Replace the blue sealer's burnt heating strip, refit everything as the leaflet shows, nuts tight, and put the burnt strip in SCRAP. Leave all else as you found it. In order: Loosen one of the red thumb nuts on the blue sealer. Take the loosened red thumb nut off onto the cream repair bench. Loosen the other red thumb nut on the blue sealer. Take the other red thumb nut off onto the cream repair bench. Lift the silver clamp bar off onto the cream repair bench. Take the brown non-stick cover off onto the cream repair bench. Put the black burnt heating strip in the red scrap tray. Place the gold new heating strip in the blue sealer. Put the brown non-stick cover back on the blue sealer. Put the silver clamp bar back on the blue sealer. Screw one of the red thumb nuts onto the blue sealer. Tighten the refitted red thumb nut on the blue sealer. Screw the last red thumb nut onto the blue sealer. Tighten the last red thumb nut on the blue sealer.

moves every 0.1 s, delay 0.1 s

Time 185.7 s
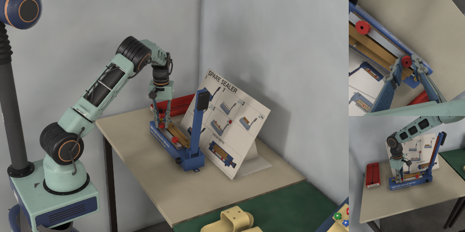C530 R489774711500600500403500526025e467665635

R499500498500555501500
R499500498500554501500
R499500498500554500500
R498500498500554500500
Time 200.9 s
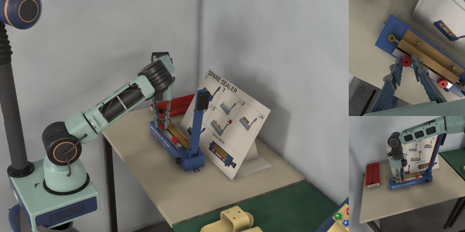C530 R488774710500600500594500466025e486681626

R501500500500553500500
R501500500501553500500
R501500500501553500500e492490503
R502500500500553500500
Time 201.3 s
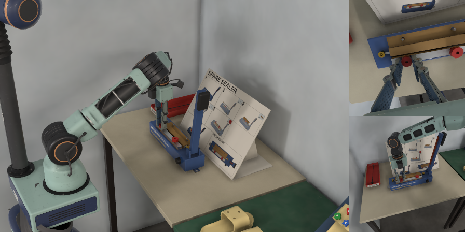C530 R488774711500600500541500409025e482676628

R502500500500554500500
R502500499501553500500
R502500499501553500500
R502500499500553500500
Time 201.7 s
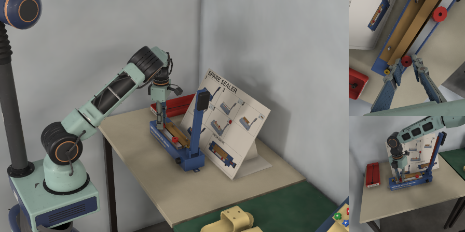C530 R488774711499600500463500407025e477672630

R501500498500553499500e489491505
R501500498500553499500
R501500498500554500500
R501500498500554500500
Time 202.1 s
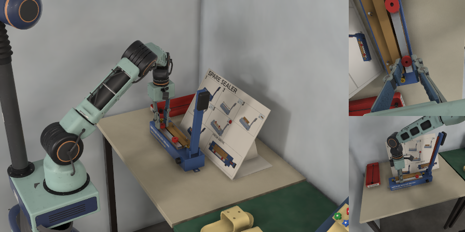C530 R489774711500600500412500453025e472668632

R500500497499554500500
R500500497499552500500
R500500497500553500500
R499500497500553501500
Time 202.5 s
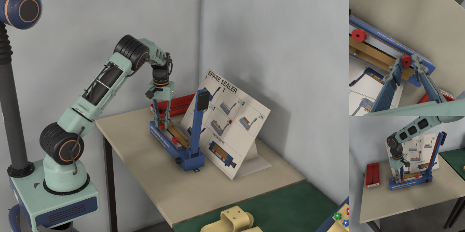C530 R489774711500600501409500541025e466664636

R499500498499553501500
R499499498499553501500e489497507
R498499498500554501500
R498499498500554500500
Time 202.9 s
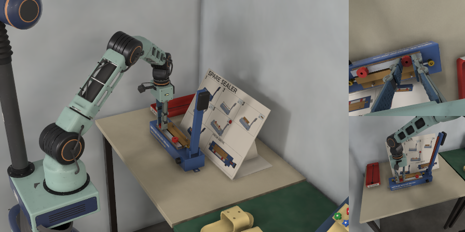C530 R489774711500600500467500594025e461662639

R498499498500553500500
R498499499500553501500
R498499499500553501500
R498499499500553500500
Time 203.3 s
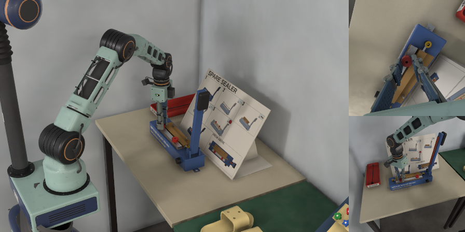C530 R489774711500600500545500589025e455661643

R498499499500554500500e488497506
R498499500500553500500
R498499500500549500500
R498499500500531499500
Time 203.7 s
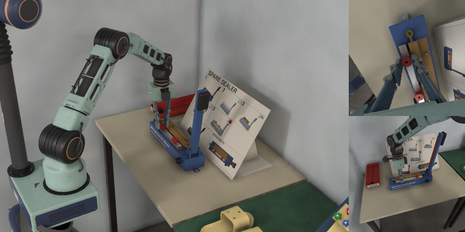C530 R489774711500600500595500530025e450660646

R499499500500512500500
hold
hold
hold
R499499500500513500500
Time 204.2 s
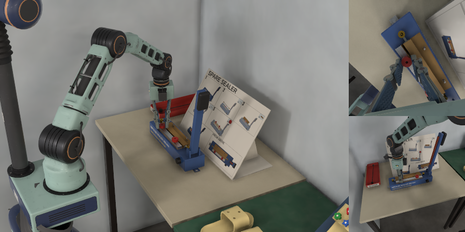C530 R489774711500600500599500511024e447660647

R499499500500526500500
R499499500500532500500
R499500499500531500500
R499499499500519500500
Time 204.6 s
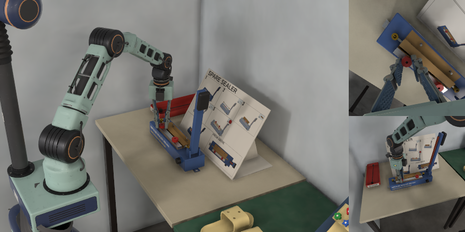C530 R489774711500600500598500480024e445660649

hold
R499499500500502500500
hold
R499499500500502500513
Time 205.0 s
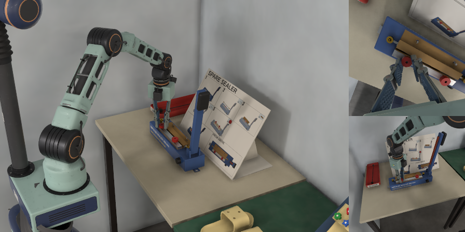C530 R489774711500600500594500465024e444660649

hold
hold
R501501499500500500500
R501501499500497500500
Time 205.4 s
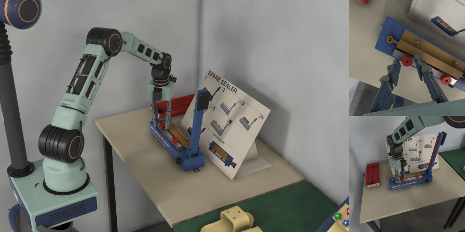C530 R489774711500600500593500464037e444660649

R500500500500483500500
R500500500500467500500
R500500500500460500500
R500500500500462500500e512500492
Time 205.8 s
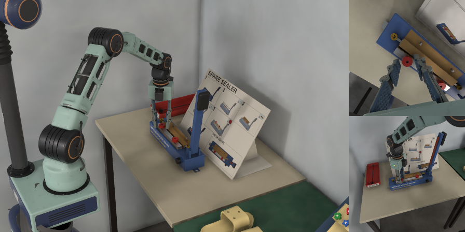C530 R489774711500600500599500489037e445660648

R500500500500477500500
R501500500500492500500
hold
hold
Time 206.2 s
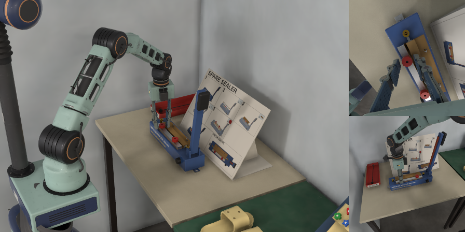C530 R489774710500600500597500525037e449660646

R500500500500501500463
hold
hold
hold
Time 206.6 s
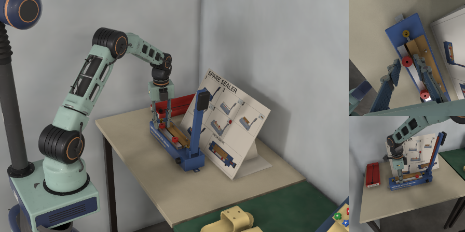C530 R489774711500600500597500525031e449660646

hold
hold
R499500500500502500500
R499500500500511500500
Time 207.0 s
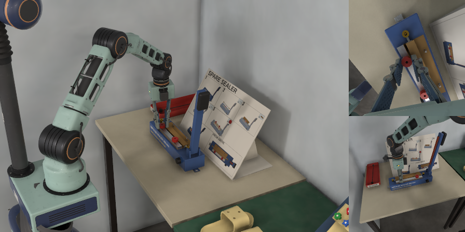C530 R489774711500600500597500525025e449660646

R499500500500523500500
R499500500500529500500
R499500499500529500500
R499500499500529500500
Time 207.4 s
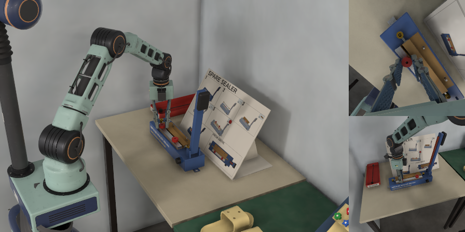C530 R489774711500600500600500505026e447660647

R499500499500527500500
R499500500500517500500
R499500500500506500500
hold
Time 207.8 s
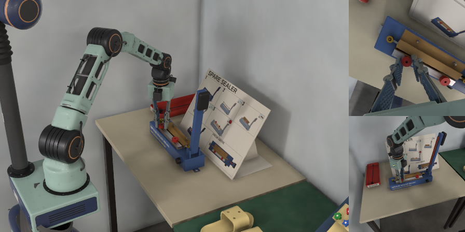C530 R489774710500600500594500465025e444660649

hold
R499500500500500500536
hold
hold
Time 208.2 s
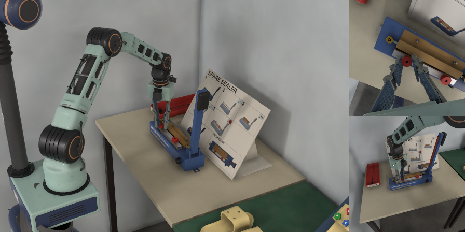C530 R489774711500600500593500463029e444660649

hold
hold
hold
R501495500
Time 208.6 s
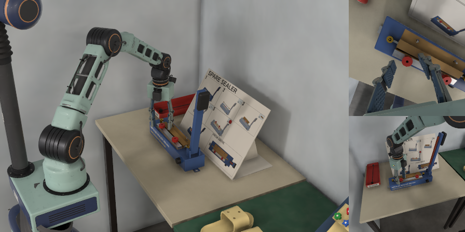C530 R489774711500600500593500464060e443660649

R501486500
R500476500501498500500
R499469499502494499500
R499464497505485496500
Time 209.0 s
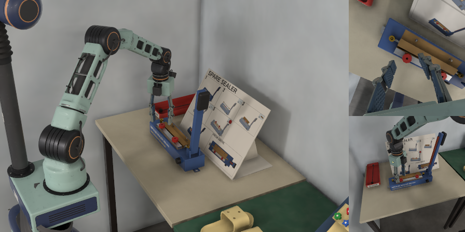C530 R489768711500600501594500465060e443658647

R497462495509473492500
R496464495511466488500
R496470494510463485500
R497476495509464483500
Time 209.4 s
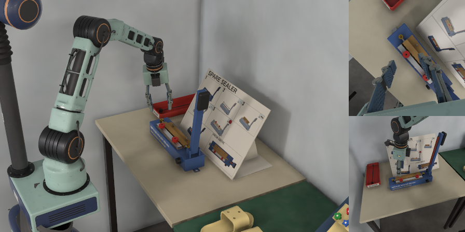C530 R487751709512598518599487507060e437645633

R497479495508464482500
R496481494506467481500
R497484495504473482500
R497488497503479486500
